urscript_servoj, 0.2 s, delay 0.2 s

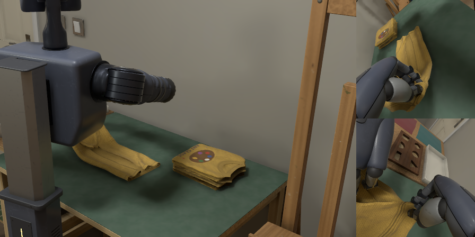R joints 70 -1 -85 77 61 -54 16, 500 200 128, -1 0 -100, 43 90 0, 0, tips 15 33 124, 21 49 125, 5 48 126, -12 47 122, -27 49 110. L joints 10 55 -14 121 91 -87 -58, 356 239 128, 0 0 -100, 10 100 0, 0, tips 17 -45 124, 23 -59 126, 5 -53 126, -12 -48 122, -28 -50 109. Torso joints 738. Base. Camera -1030 -872 858, 85 37 -38, 41 -91 3
servoj([1.2301, -0.0198, -1.4918, 1.3382, 1.0604, -0.9472, 0.2752]) # right
rq_move(254) # right
set_thumb([0.015, 0.033, 0.124]) # right
set_index([0.021, 0.049, 0.125]) # right
set_middle([0.005, 0.048, 0.126]) # right
set_ring([-0.012, 0.047, 0.122]) # right
set_little([-0.027, 0.049, 0.110]) # right
servoj([0.1683, 0.9651, -0.2364, 2.1072, 1.5901, -1.5123, -1.0204]) # left
rq_move(255) # left
set_thumb([0.017, -0.045, 0.124]) # left
set_index([0.023, -0.059, 0.126]) # left
set_middle([0.005, -0.053, 0.126]) # left
set_ring([-0.012, -0.048, 0.122]) # left
set_little([-0.028, -0.050, 0.109]) # left
set_torso([0.738])
set_base([0.000, 0.000, 0.0000])

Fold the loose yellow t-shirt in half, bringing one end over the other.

servoj([1.2740, 0.0623, -1.4517, 1.4783, 1.0863, -1.0206, 0.3131]) # right
rq_move(255) # right
set_thumb([0.021, 0.076, 0.101]) # right
set_index([0.018, 0.024, 0.112]) # right
set_middle([0.005, 0.034, 0.118]) # right
set_little([-0.027, 0.050, 0.110]) # right
servoj([0.2672, 0.9456, -0.2634, 2.1909, 1.6131, -1.5554, -0.8737]) # left
set_thumb([0.021, -0.085, 0.098]) # left
set_index([0.019, -0.033, 0.114]) # left
set_middle([0.005, -0.039, 0.118]) # left
set_little([-0.027, -0.051, 0.109]) # left
set_base([0.000, 0.000, 0.0001])
